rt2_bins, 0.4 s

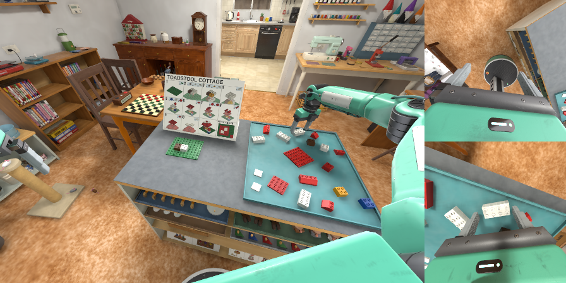R 672 -623 41, 0 1 -100, 5 -100 -1, 78. L 416 378 265, -1 0 -100, 39 -92 0, 110. Base. Camera 136 -18 560, 71 -16 -68, -22 -98 0

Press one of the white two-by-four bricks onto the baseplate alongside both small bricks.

0 128 128 117 128 128 128 75 128 128 128 128 128 128 0 128 128 128
